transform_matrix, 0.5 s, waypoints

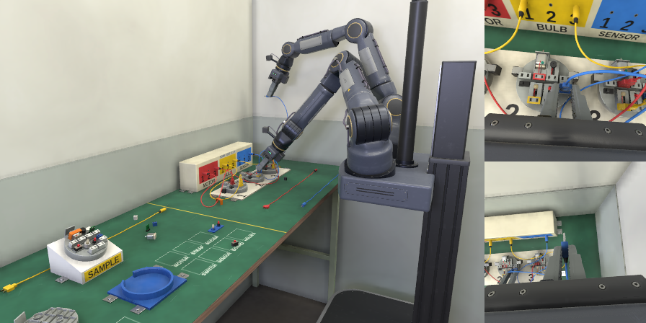R 614 -272 350, 46 0 -89, -1 -100 0, 10. L 542 -30 58, 63 -1 -77, 0 -100 2, 18. Base. Camera -165 1402 483, 47 -85 -24, -87 -49 -1
right matrix: 0.889 -0.008 0.458 0.614 -0.007 -1.000 -0.004 -0.272 0.458 0.000 -0.889 0.350; gripper: 0.010
left matrix: 0.774 -0.003 0.633 0.542 0.008 -1.000 -0.014 -0.030 0.633 0.016 -0.774 0.058; gripper: 0.018
base: 0.000 0.000 0.000

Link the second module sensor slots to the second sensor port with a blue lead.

right matrix: 0.889 -0.008 0.458 0.613 -0.007 -1.000 -0.004 -0.272 0.458 0.000 -0.889 0.349; gripper: 0.000
left matrix: 0.775 -0.005 0.632 0.541 0.007 -1.000 -0.016 -0.030 0.632 0.017 -0.775 0.049; gripper: 0.000
